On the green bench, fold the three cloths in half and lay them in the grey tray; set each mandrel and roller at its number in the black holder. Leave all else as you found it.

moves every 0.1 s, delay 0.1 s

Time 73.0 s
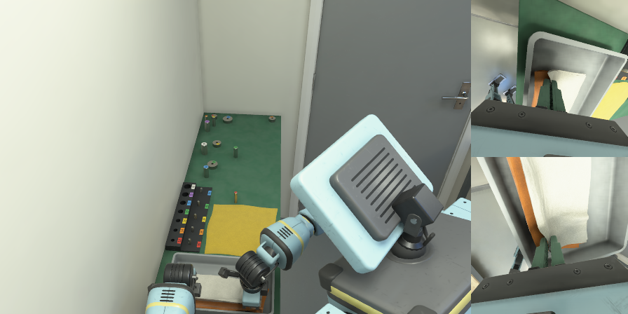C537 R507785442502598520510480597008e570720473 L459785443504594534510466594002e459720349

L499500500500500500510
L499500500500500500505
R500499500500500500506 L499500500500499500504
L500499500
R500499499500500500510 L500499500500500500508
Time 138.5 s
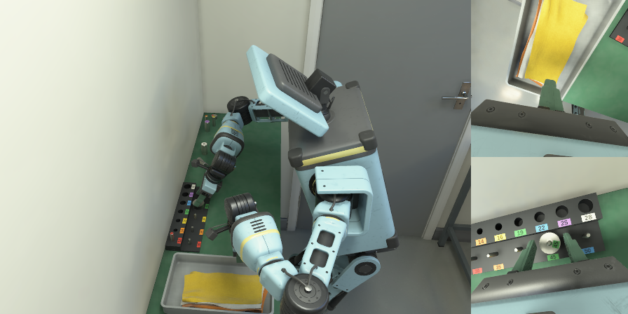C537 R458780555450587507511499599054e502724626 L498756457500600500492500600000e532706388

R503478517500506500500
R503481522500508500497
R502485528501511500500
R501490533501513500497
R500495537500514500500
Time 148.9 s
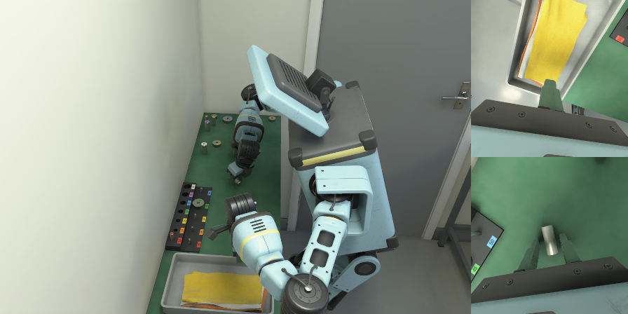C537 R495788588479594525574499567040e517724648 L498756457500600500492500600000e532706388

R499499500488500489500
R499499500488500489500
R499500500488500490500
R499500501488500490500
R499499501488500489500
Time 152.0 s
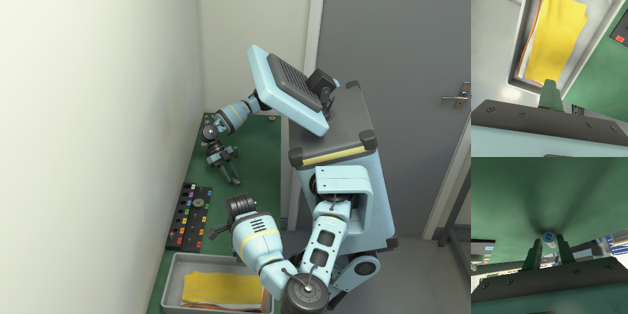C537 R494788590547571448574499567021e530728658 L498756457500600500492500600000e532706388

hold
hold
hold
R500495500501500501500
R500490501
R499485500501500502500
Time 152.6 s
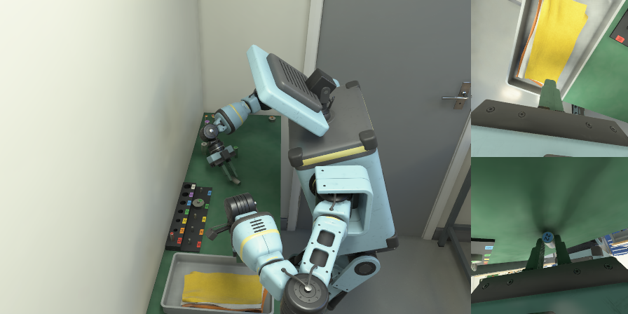C537 R494787590547572449575499567021e531727658 L498756457500600500492500600000e532706388

R500483500502500502500
R499481499502499502500
R498482498503499502500
R496484496504498504500
R493486493506496508500
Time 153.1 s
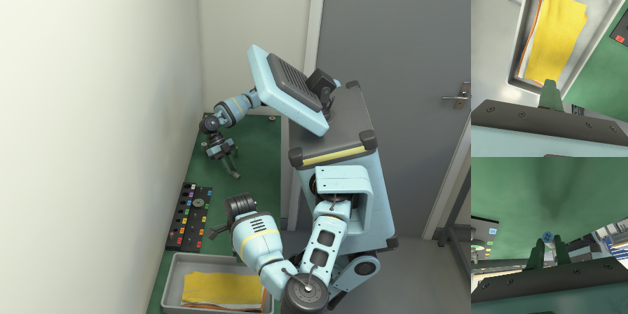C537 R493777589543578454573500568021e530722659 L498756457500600500492500600000e532706388

R491489491508495510500
R490491489508494511500
R489491487509493512500
R488492487509493512500
R488492487509493512500e483488489
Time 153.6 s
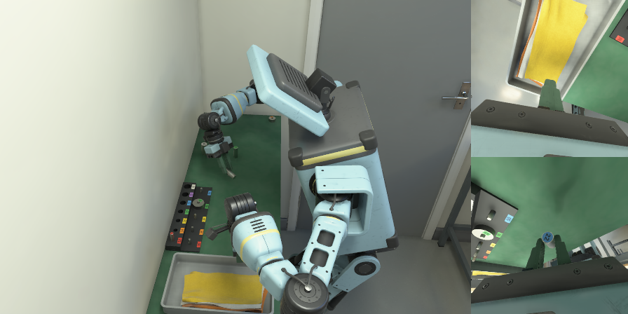C537 R488772584531590471566502575021e524719656 L498756457500600500492500600000e532706388

R488491487509494512500e483487488
R488491487509494512500
R488491487509493512500
R487491488509493512500
R487490488509493512500
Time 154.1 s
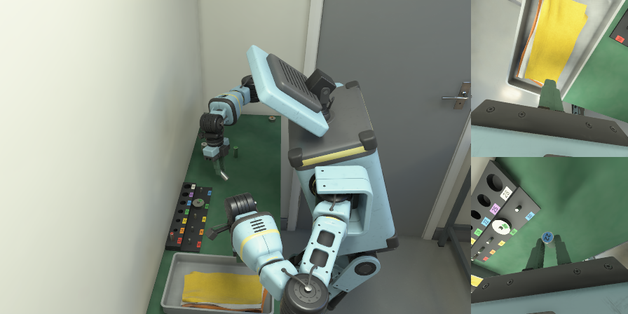C537 R481768577512599490555502584021e515713649 L498756457500600500492500600000e532706388

R487491487509493512500
R486493487509494513500
R484495487507493513500
R482497487505492513500
R481500488504492514500
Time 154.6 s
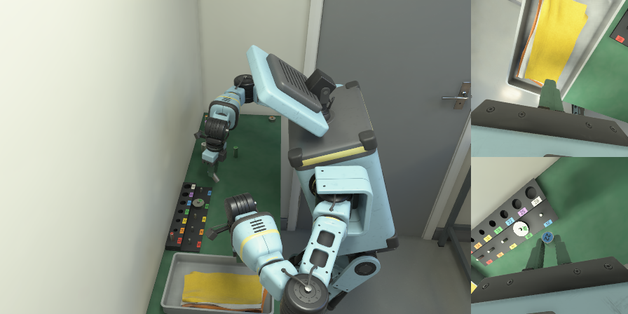C537 R472764570487599506543500590021e507708639 L498756457500600500492500600000e532706388

R481501488504492515500
R480501487504492514500
R480501487504492514500
R480500487504493514500
R481501487504493514500
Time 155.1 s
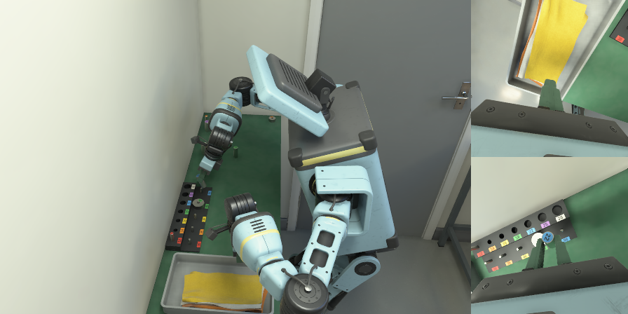C537 R461764563460591510528501596021e502707632 L498756457500600500492500600000e532706388

R480501487503492515500
R480501487503492515500
R481502488504492514500
R482504489504493513500
R485507490502495509500
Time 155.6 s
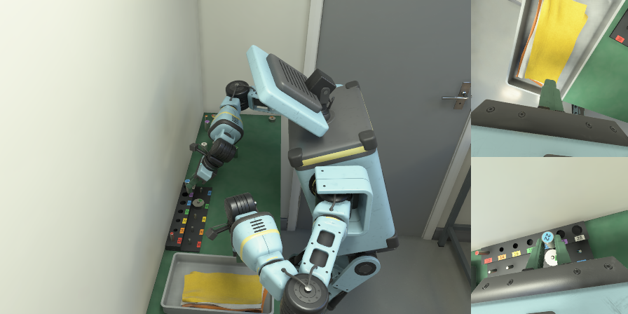C537 R449766556434575509512499599021e499709625 L498756457500600500492500600000e532706388

R488511492501498505500
R491513495500500503500
R493513496500500502500
R496510497
R499508499
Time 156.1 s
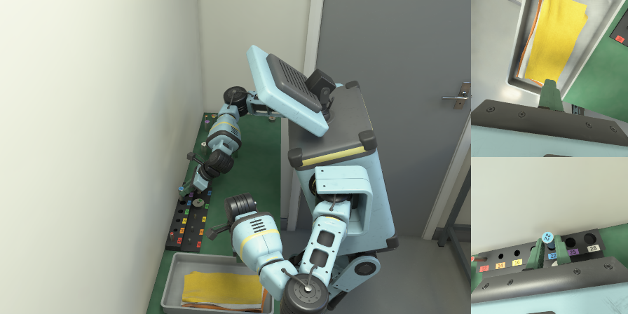C537 R444772553430571508510499599021e497714621 L498756457500600500492500600000e532706388

R500505500
hold
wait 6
R501501500
R501503499
R502503499
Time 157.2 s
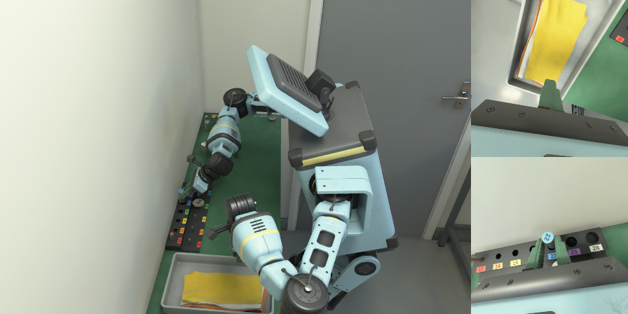C537 R444774553430571508510499599021e497714620 L498756457500600500492500600000e532706388

R502503499
R501503500
R500503500
R500502500
R500503500
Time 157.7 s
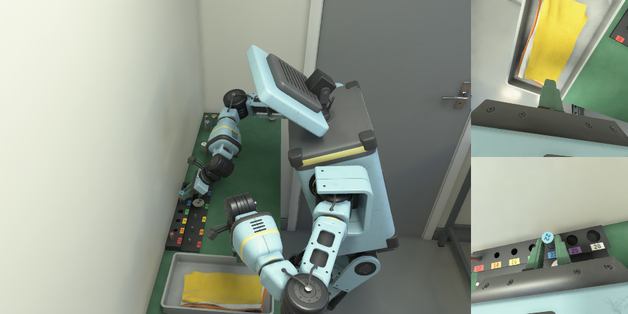C537 R444775552430571508510499599021e497716620 L498756457500600500492500600000e532706388

hold
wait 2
R500500500
R500502500
R500504500
R500505500
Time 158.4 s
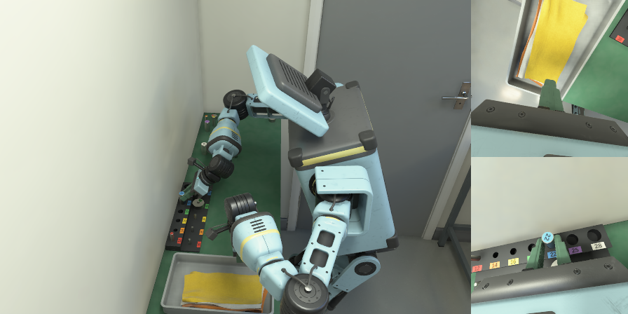C537 R444777552430571508510499599021e497716620 L498756457500600500492500600000e532706388

R500506500
R500506500
R500504500
R500502500
R500501500
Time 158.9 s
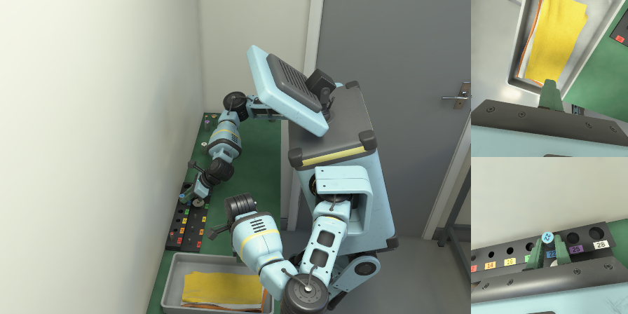C537 R444780552430571508510499599021e497718619 L498756457500600500492500600000e532706388

hold
hold
R500501500500500500510
hold
hold
R500500500
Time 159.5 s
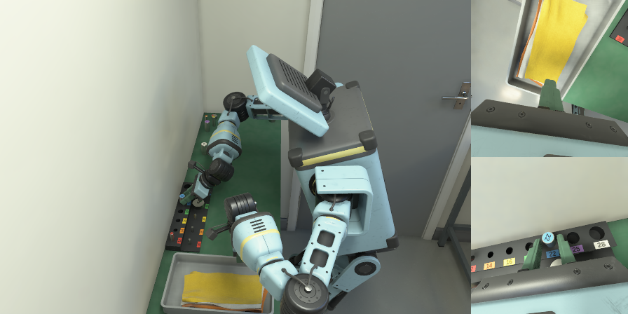C537 R444780552430571508510499599031e497718619 L498756457500600500492500600000e532706388

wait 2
R500494500
R500488500
R501483502
R503481504
R507479507
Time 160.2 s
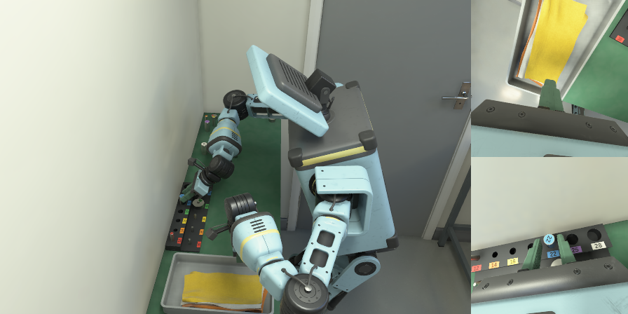C537 R445774553430571508510499599031e498714621 L498756457500600500492500600000e532706388

R510478510500500499500
R513479515500500498500
R516481520500500498500e509483521
R519485525500500498500
R520489529500501497500
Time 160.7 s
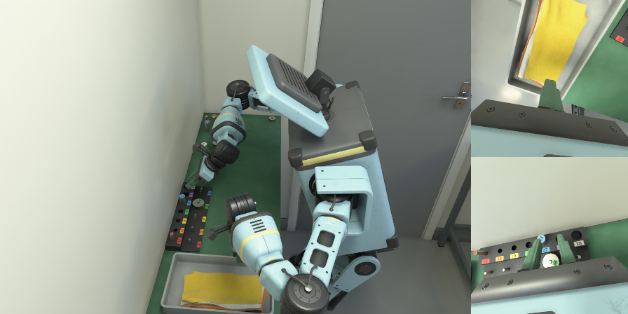C537 R451764559431572508510499599031e501708629 L498756457500600500492500600000e532706388

R521494534500501496500
R522498537500500496503
R522500539500500496500
R522500540500500496500
R522500541500500496500
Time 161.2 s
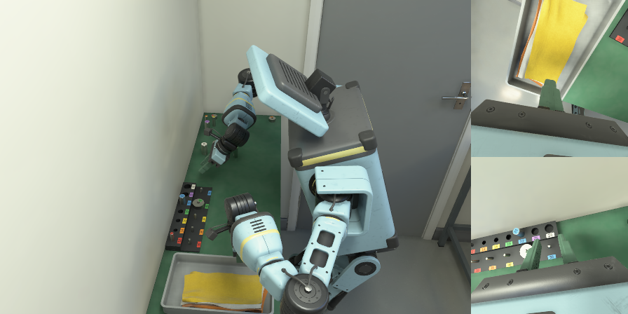C537 R464761580437577508511499599034e518704652 L498756457500600500492500600000e532706388

R522501540500500497500
R522501540500500497500
R523501540500500496500e549497529
R523501540499500496500e552498524
R522500540499501496503
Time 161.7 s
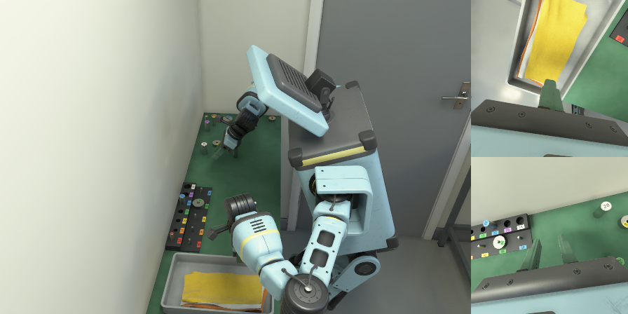C537 R476761600442581507510499599034e538704666 L498756457500600500492500600000e532706388

R522502540500501496500
R521501538500500497500
R520504536500500497500
R518506532500500497500
R515509527500500497500
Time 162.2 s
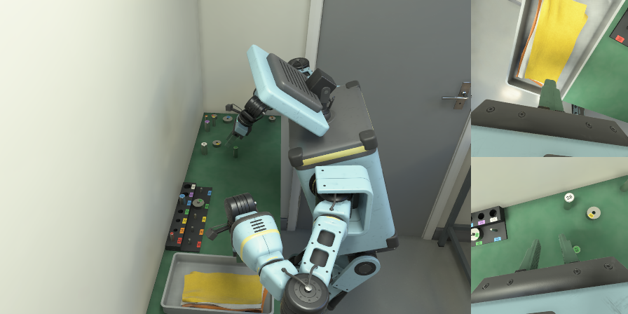C537 R490763623448585506510499599037e573706674 L499756457500600500492500600000e533706388

R512511522
R509512516
R507510512
R504506507500500499500
hold
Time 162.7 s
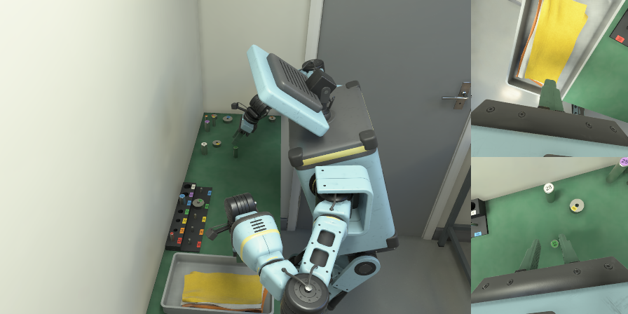C537 R495768632450586506510499599037e583707674 L498756457500600500492500600000e532706388

hold
hold
hold
hold
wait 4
R501504500
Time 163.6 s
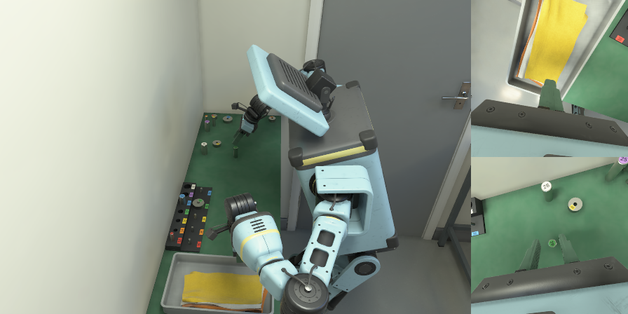C537 R495768633450587506510499599037e584707674 L498756457500600500492500600000e532706388

R501509501
R501512501
R501514501
R500514500
R500514500
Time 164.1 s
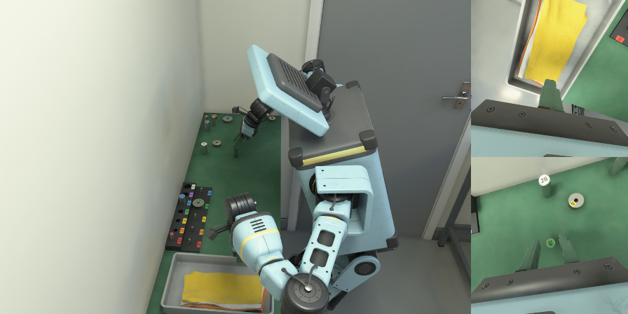C537 R496774633450587506510499599037e583707674 L498756457500600500492500600000e532706388

R501513500
R501512501
R500510500
R500508500
R500505500
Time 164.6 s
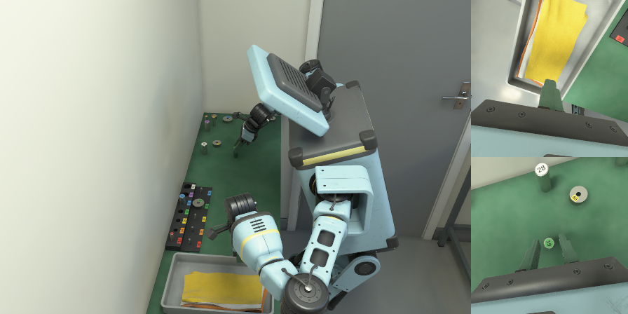C537 R496781633450587506510499599037e581708674 L498756457500600500492500600000e532706388

hold
hold
R500500500500501500486
hold
hold
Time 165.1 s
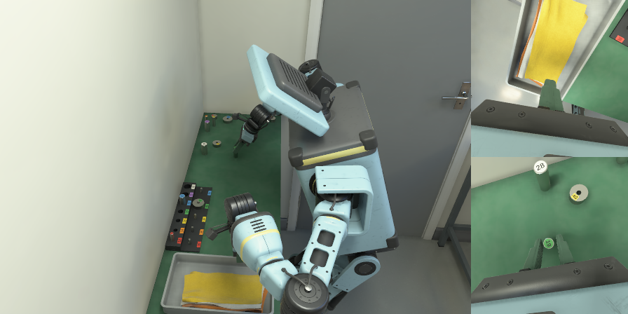C537 R496781633450587506511499599023e580708674 L498756457500600500492500600000e532706388

hold
R500500500500500500477
hold
hold
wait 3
R500495500
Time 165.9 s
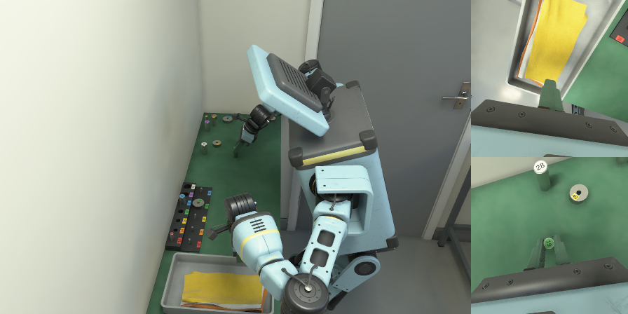C537 R496781633450587507511499599018e580708674 L498756457500600500492500600000e532706388

R500491500
R498487499
R496486496
R492485492
R487486488
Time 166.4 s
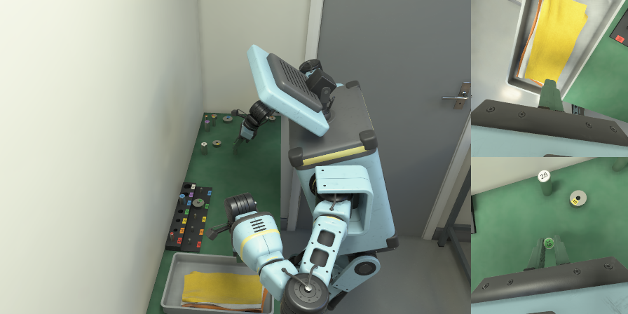C537 R494775632450587506511499599018e579708674 L498756457500600500492500600000e532706388

R483487484
R479488481
R477489478e460493497
R477490475500499500500e458492494
R479491471
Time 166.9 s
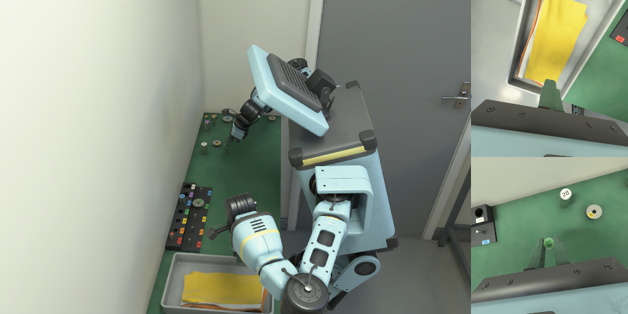C537 R482768621450586506510499599018e560705673 L498756457500600500492500600000e532706388

R481494466
R482495463
R483496461
R483496459
R483496458e454494472
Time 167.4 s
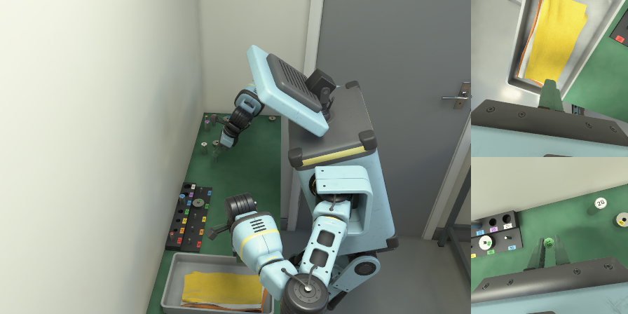C537 R473766603450586506510499599018e539704666 L498756457500600500492500600000e532706388

R484497458e457494470
R484497459e460496467
R484498459
R483496458499500500500
R484497458
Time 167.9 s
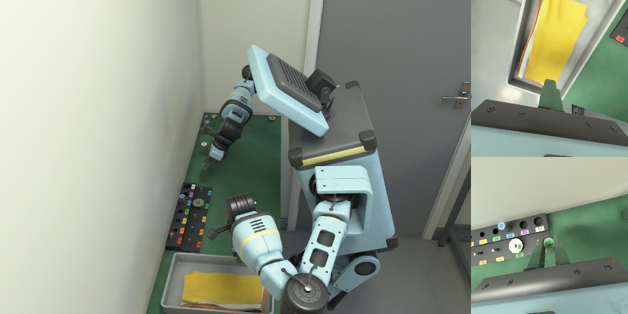C537 R463764580450586506510499599018e516701649 L498756457500600500492500600000e532706388

R483497458
R483496459
R484496460
R484498461
R484501464
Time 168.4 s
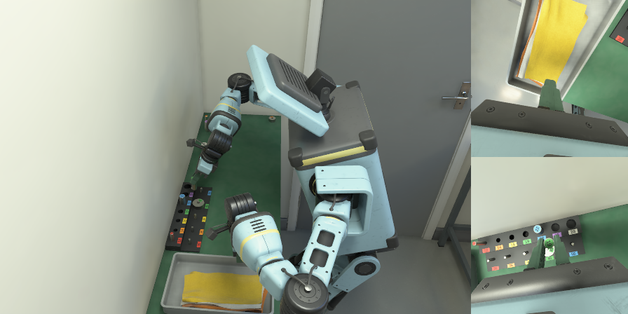C537 R453763557450586506511499599018e501702629 L498756457500600500492500600000e532706388

R484505470
R484508476
R485510482
R487511486
R490513490
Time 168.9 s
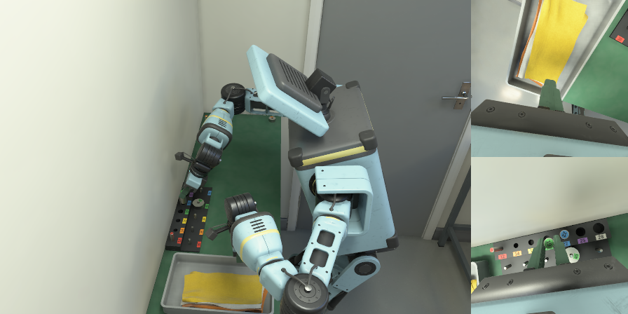C537 R444767543450586506511499599018e494705612 L498756457500600500492500600000e532706388

R493512494
R496510497500500500500
R498509499
hold
R500501500
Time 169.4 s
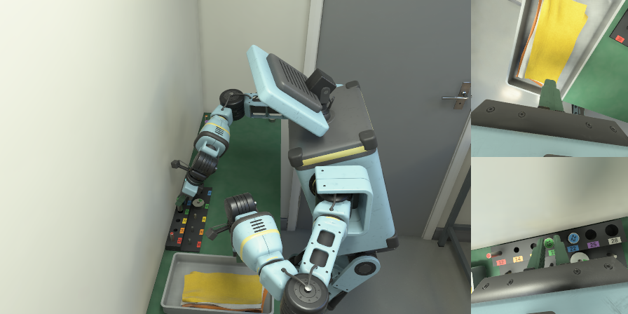C537 R441773541450587506510499599018e493709608 L498756457500600500492500600000e532706388

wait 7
R500501500
R500503500
R500504500
R500504500
R500503500
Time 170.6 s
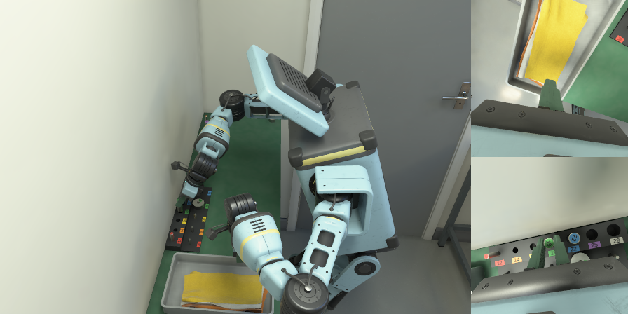C537 R441775541450587506510499599018e493710608 L498756457500600500492500600000e532706388

R501502500
R501502500
R500503501
hold
R500500500
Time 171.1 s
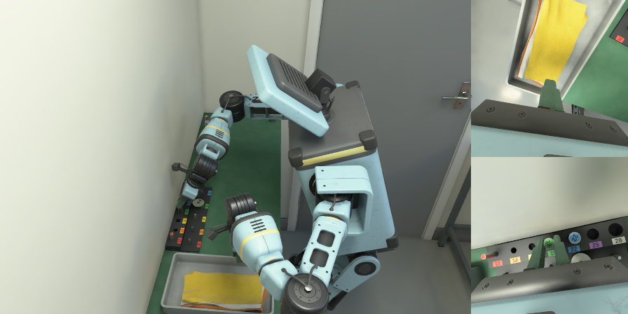C537 R441776541450586506510499599018e493711608 L498756457500600500492500600000e532706388

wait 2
R500501500
R500502500
R500504500
R500505500
R500506500
R500505500
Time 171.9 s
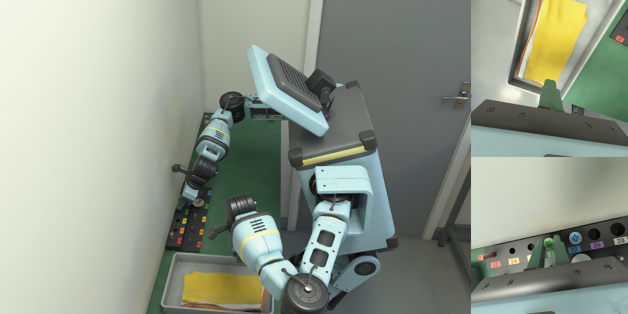C537 R441778541450587506510499599018e493712607 L498756457500600500492500600000e532706388

R500504500
R500503500
R500502500
hold
hold
R500501500500500500510
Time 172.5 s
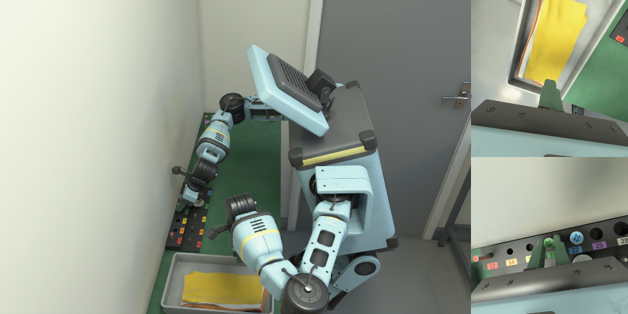C537 R441780541450586506510499599018e493713607 L498756457500600500492500600000e532706388

hold
hold
hold
hold
hold
R500494500
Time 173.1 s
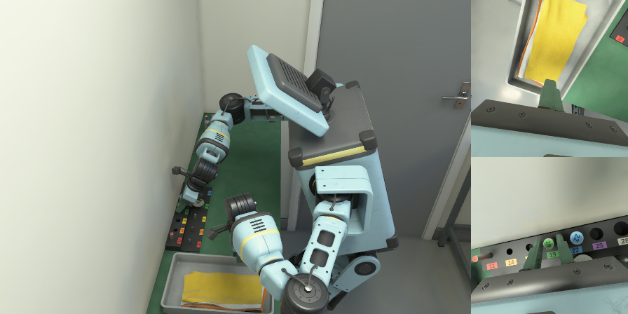C537 R441780541450586506510499599028e493713607 L498756457500600500492500600000e532706388

R501488500
R501484502
R501482504
R503480508
R506479512
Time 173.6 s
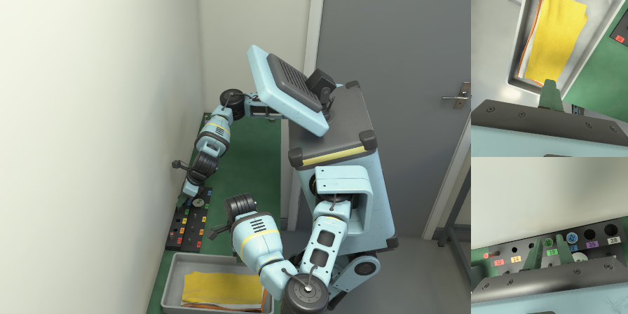C537 R442772542450586506510499599028e494709609 L498756457500600500492500600000e532706388

R507480517
R508482523
R508486529e510486528
R508490534500500500504e513489533
R507494539
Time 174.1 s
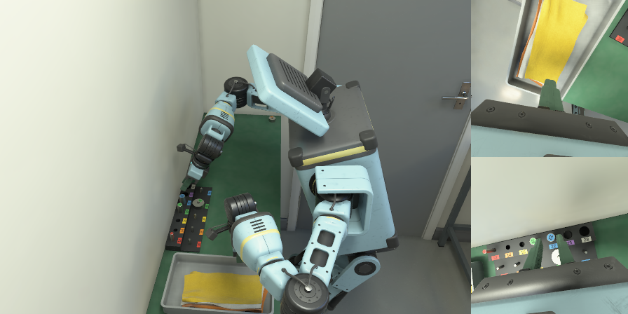C537 R446763554450586506510499599028e497702621 L498756457500600500492500600000e533706388

R506498542
R505498543
R506500544501500500504
R506500544
R505500543
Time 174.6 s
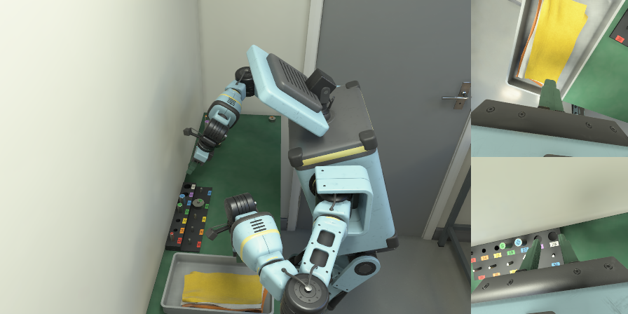C537 R450762578450586506510499599036e508701641 L498756457500600500492500600000e532706388

R505500544
R506500544500500500504
R506500544e532498527
R505500544
R505500543
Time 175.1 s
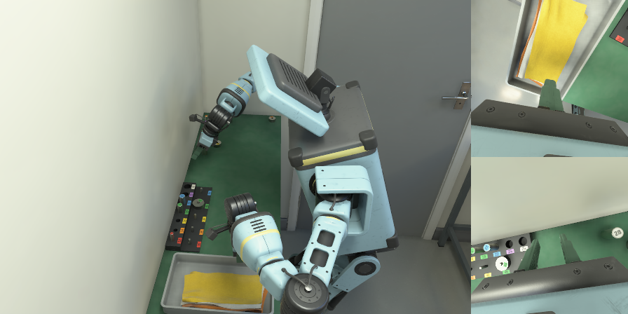C537 R454762604450586506510499599040e528701660 L498756457500600500492500600000e532706388

R506500543500501500505
R506501543
R505502542500500500500
R504504538
R504506534
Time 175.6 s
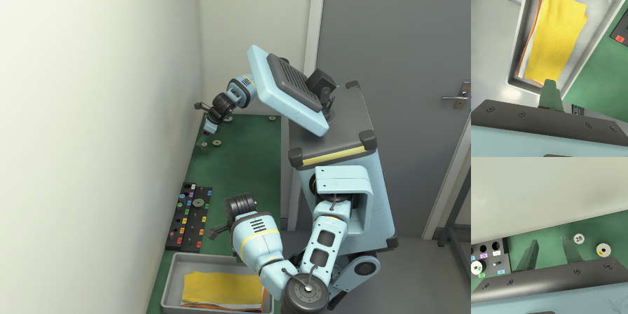C537 R457762625450587506510499599045e543703668 L498756457500600500492500600000e532706388

R504508528
R503510524
R503511518
R502510513
R501505507
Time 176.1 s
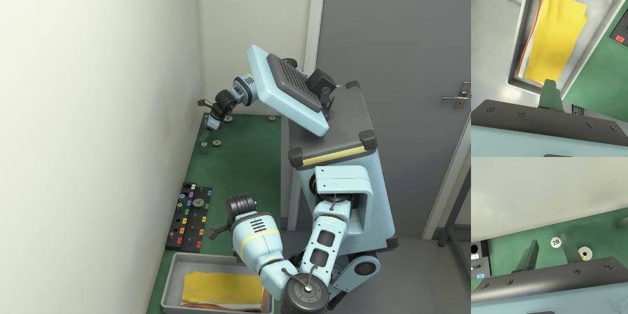C537 R460768638451587506510499599045e552705671 L498756457500600500492500600000e532706388

R501502503
hold
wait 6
R500504500
R501509501e500500500
R501512502e499500500
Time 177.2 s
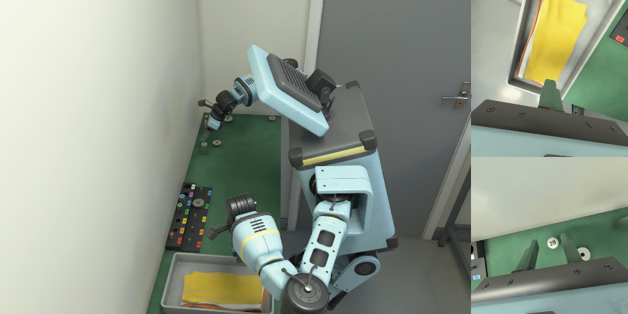C537 R460769640451587506510499599045e553706672 L498756457500600500492500600000e532706388

R500513501e499501500
R501514501e497502499
R500513501e497501499
R500514500e497504499
R500512500
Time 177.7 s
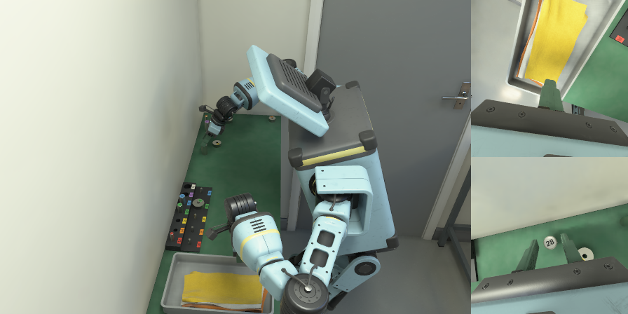C537 R460776640451587506510499599045e552706671 L498756457500600500492500600000e532706388

R500510500
R500508500
R501505500
R500502500
hold
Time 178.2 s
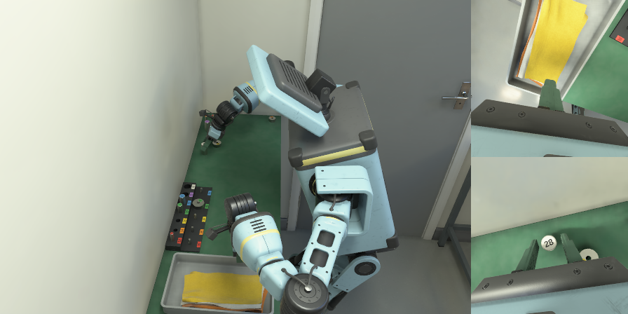C537 R460781640451587506510499599045e551708671 L498756457500600500492500600000e532706388

R500500500
R500500500500500500487
hold
hold
hold
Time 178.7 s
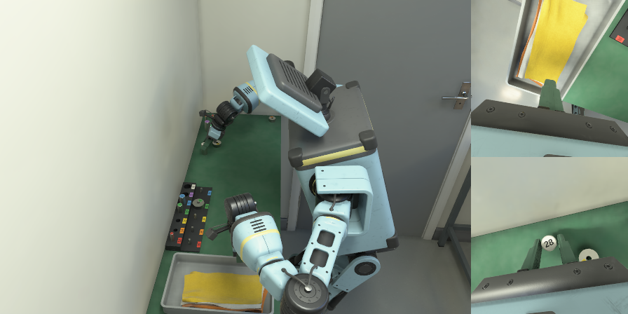C537 R460782640450587506510499599032e551708671 L498756457500600500492500600000e532706388

R500500500500500500468
hold
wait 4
R500495500
R501490500
R500485498
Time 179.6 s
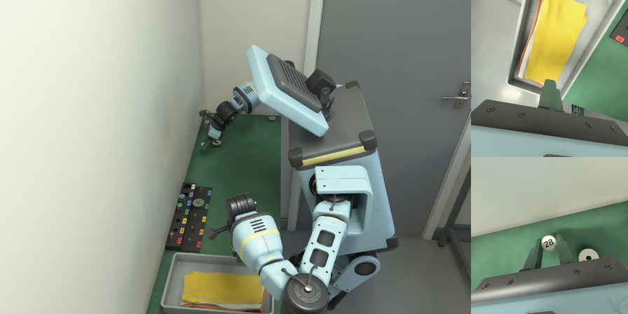C537 R460781640451587506510499599027e551708671 L498756457500600500492500600000e532706388

R500483495
R500482491
R499481486
R499481479
R499481474
